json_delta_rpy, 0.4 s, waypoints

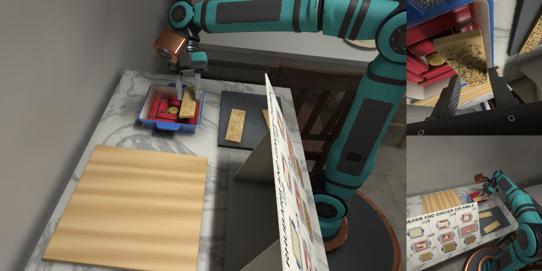R 574 -21 77, -18 66 -73, -98 -6 19, 42. Base. Camera 466 681 606, 5 -72 -69, -99 -15 7

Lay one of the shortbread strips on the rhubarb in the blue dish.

{"arm": {"position": {"x": -0.8, "y": 0.3, "z": -8.1}, "grip": 0.32}, "base": {"forward": 0.1, "left": -0.1, "turn_left": 0.0}}
